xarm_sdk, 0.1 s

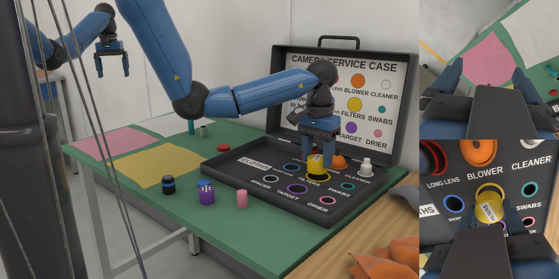R 126 -655 78, 0 0 -100, -69 -72 0, 51. L 623 38 231, 0 0 -100, 0 -100 0, 94. Base. Camera -799 -476 498, 93 10 -36, 9 -99 -6
right.set_servo_cartesian([126.4, -655.1, 77.8, -179.9, -0.2, -43.6])
right.set_gripper_position(460)
left.set_servo_cartesian([622.8, 37.7, 230.9, -180.0, 0.0, -0.1])
left.set_gripper_position(850)
base.move(0.0, 0.0, 0.0)

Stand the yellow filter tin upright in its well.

right.set_servo_cartesian([127.4, -658.3, 68.4, -180.2, 0.2, -43.1])
right.set_gripper_position(371)
left.set_servo_cartesian([622.9, 37.7, 230.9, -180.0, 0.0, -0.1])
base.move(-0.1, 0.0, 0.0)
